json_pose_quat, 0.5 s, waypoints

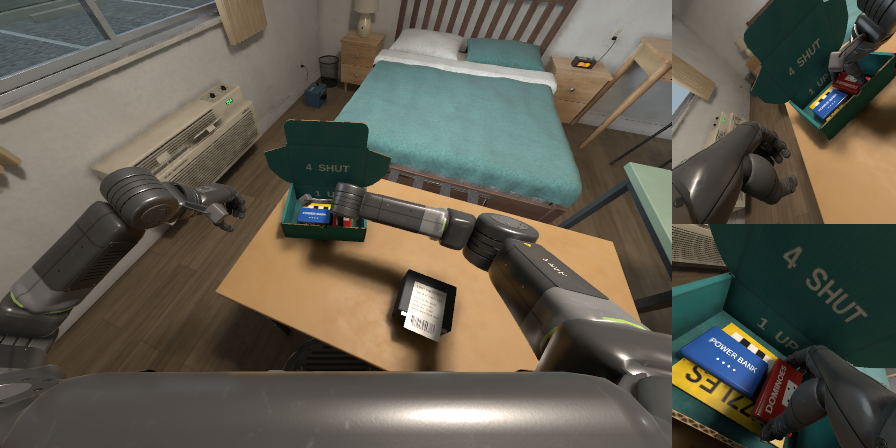R 508 -18 830, 0 0 -100, 100 -7 0, 92, tips 15 -7 125, 21 101 126, 4 100 126, -12 100 122, -28 97 106. L 395 250 963, 1 0 -100, -97 26 -1, 26, tips 15 -27 124, 21 -68 125, 4 -67 125, -12 -68 121, -27 -70 109. Base. Head 0 54. Camera 73 2 1409, 57 0 -82, 0 -100 0
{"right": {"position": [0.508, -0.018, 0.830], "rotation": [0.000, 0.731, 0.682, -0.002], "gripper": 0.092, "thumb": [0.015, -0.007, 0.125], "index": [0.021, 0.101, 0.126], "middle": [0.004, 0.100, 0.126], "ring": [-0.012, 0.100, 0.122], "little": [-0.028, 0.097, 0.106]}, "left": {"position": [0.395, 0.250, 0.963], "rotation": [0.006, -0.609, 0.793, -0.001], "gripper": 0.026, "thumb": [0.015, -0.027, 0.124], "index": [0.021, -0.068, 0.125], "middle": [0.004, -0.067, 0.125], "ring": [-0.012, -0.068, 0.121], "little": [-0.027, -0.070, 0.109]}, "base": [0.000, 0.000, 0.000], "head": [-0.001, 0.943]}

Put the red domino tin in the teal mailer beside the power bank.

{"right": {"gripper": 0.096, "thumb": [0.014, -0.008, 0.124], "index": [0.021, 0.104, 0.125], "middle": [0.004, 0.103, 0.126], "ring": [-0.013, 0.103, 0.122], "little": [-0.028, 0.099, 0.106]}, "left": {"rotation": [0.007, -0.609, 0.793, -0.001], "little": [-0.027, -0.069, 0.109]}, "base": [0.000, 0.001, 0.000]}
